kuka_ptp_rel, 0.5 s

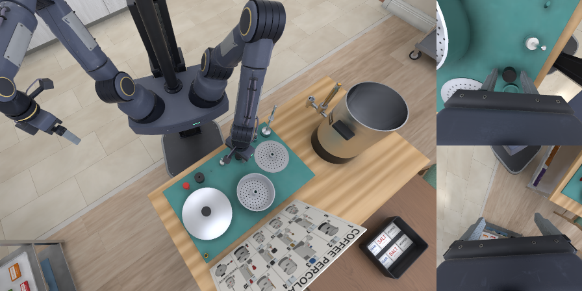R joints 23 -20 5 109 -17 85 22, 251 -360 293, 0 0 -100, 64 77 0, 110. L joints -8 31 -8 121 -30 32 151, 383 197 25, 0 0 -100, -84 -54 0, 50. Torso joints 541. Base. Camera 680 55 872, -40 8 -91, 27 96 -3

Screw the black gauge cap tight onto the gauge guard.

L: PTP_REL {A1 -0.11, A2 0.12, A3 -0.10, A4 -0.04, A5 -0.07, A6 0.02, A7 0.02}
L: GRIP(0.0)
